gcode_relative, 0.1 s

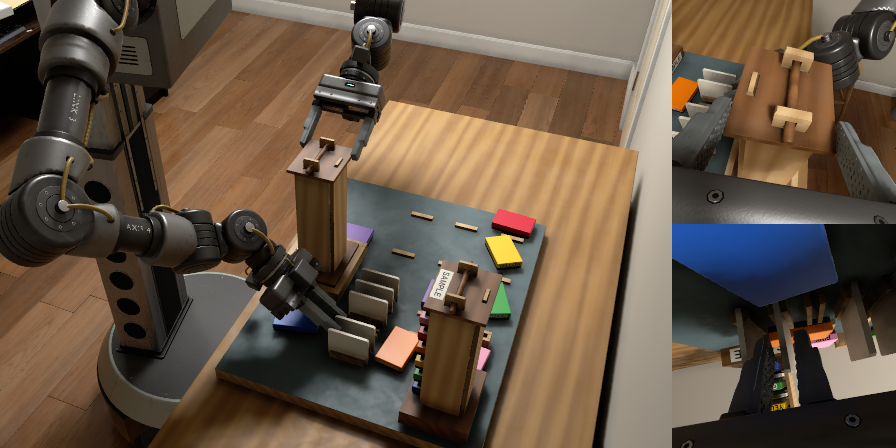R 488 -450 886, 78 -14 -62, 18 98 0, 17. L 439 -251 1089, -17 -87 -47, -98 19 0, 81. Base. Camera 653 -1228 1756, -16 75 -64, 98 21 0

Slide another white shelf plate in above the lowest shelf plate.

T1 G91 G1 X4.3 Y-0.2 Z-3.4
T2 G91 G1 X0.0 Y0.0 Z0.0 A0.0 B0.0 C0.0 S71.1
